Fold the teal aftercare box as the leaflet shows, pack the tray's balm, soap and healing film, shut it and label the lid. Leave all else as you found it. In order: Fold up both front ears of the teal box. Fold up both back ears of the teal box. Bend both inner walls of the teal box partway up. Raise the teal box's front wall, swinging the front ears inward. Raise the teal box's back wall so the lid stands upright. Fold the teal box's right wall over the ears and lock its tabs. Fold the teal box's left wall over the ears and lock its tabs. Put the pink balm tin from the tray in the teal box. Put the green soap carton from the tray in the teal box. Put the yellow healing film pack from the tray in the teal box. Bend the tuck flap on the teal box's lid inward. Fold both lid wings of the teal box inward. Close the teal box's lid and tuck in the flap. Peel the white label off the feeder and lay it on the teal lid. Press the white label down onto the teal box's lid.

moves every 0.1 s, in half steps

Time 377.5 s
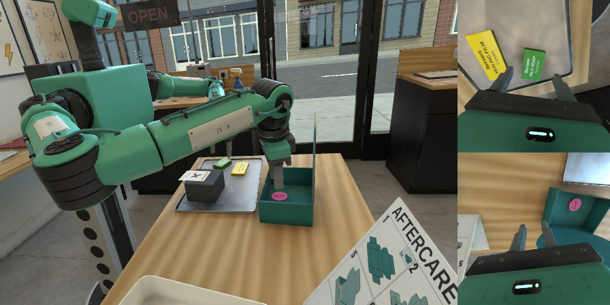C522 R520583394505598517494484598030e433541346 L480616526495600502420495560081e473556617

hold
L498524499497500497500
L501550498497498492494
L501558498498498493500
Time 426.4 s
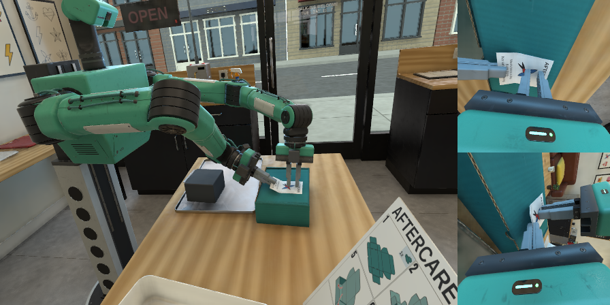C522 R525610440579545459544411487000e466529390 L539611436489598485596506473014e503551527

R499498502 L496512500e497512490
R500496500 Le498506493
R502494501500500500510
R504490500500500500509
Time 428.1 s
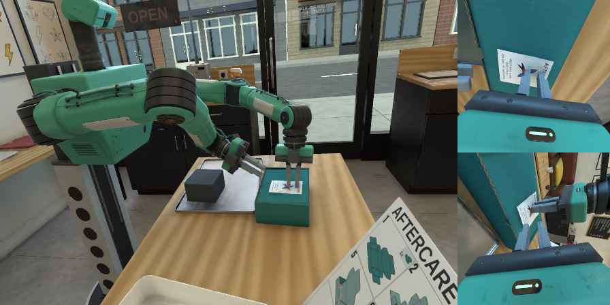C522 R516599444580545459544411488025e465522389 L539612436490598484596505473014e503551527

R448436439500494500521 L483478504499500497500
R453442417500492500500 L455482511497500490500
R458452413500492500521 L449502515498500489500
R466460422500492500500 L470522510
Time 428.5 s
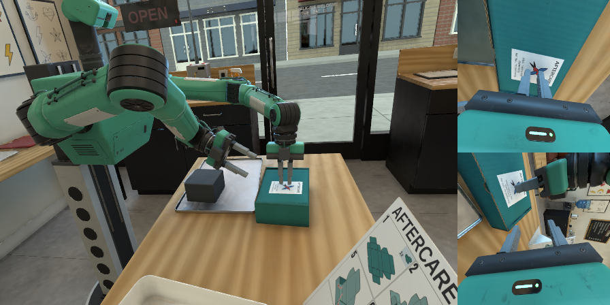C522 R506587428582545464544411490066e453510372 L533609437495598483596500473014e504550534

R478472446500494500514 L490528503
R490488475 L500516500
L500500500
L499484502
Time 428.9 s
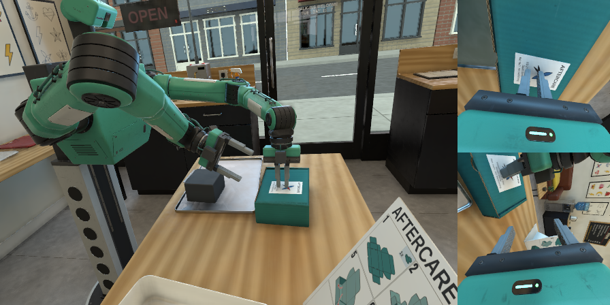C522 R503583421583545466545411491080e446506364 L532612438496599483596499473014e504551535

L485476505
L458480514
L451500515
L471522508e498510510
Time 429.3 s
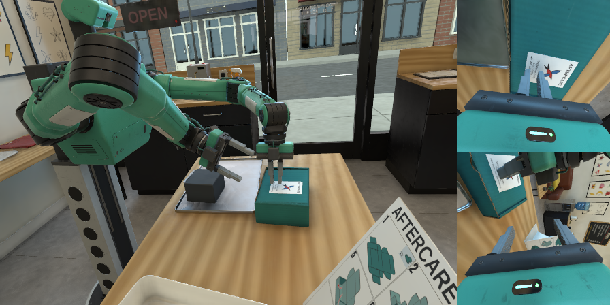C522 R503584421583545466545411491080e446506364 L525609439496599483596500473014e505551538

R499498502 L492528503
L500516500
L500508500
hold
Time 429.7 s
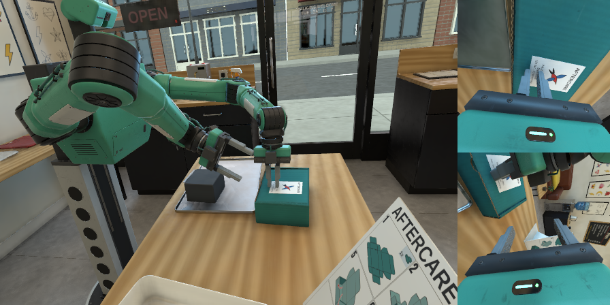C522 R503583421583545466545411491080e446506364 L524612440496599483596500473014e504551539

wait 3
R501500498
hold
R500498500
hold
hold
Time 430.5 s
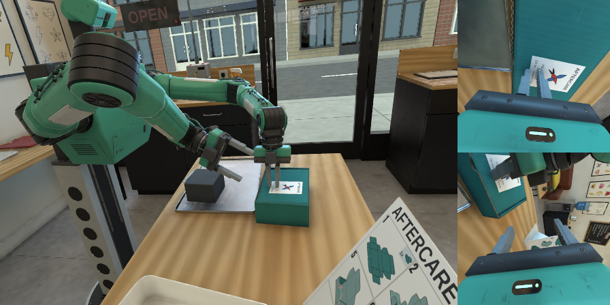C522 R504583421583545466545411491080e446506364 L524612440496599484596500473014e504551538

L503468503
L511428511499500502504
R499498502 L534398528
L554396549499500502540e507446526
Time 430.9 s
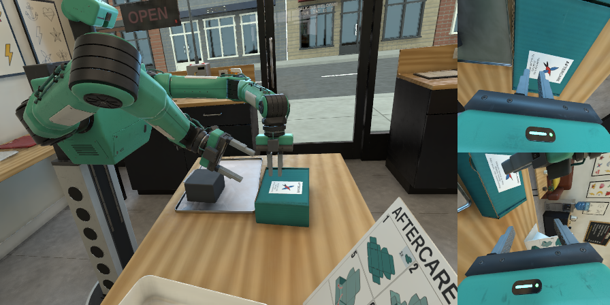C522 R504584421583545466545411491080e446506364 L528600442495598483596500473018e505546541

L561406553501500503540
L551426545501500503540
L530458527501500503532
L509484510500500500500
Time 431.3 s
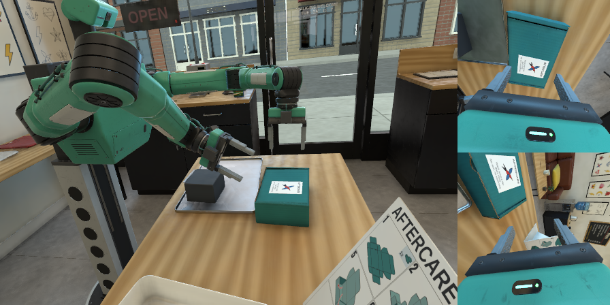C522 R504584421583545466545411491080e446506364 L539585451493598484596502473090e506538546

hold
hold
L497498501
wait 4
L498500499
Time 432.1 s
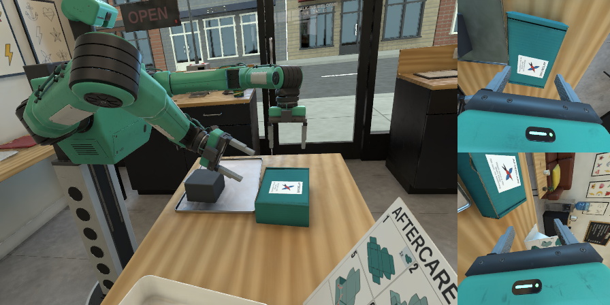C522 R504584421583545466545411491080e446506364 L539585451493598484596502473090e506538546

hold
hold
hold
hold
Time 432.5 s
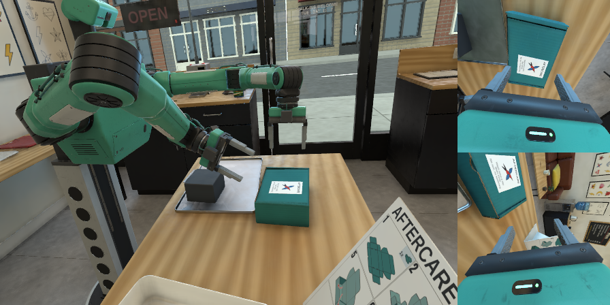C522 R504584421583545466545411491080e446506364 L539585451493598484596502473090e506538546

hold
hold
hold
hold
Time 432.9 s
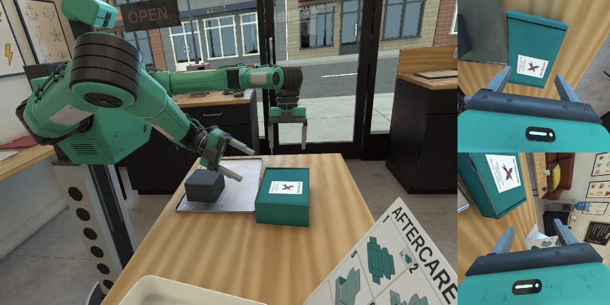C522 R504584421583545466545411491080e446506364 L539585451493598484596502473090e506538546

done
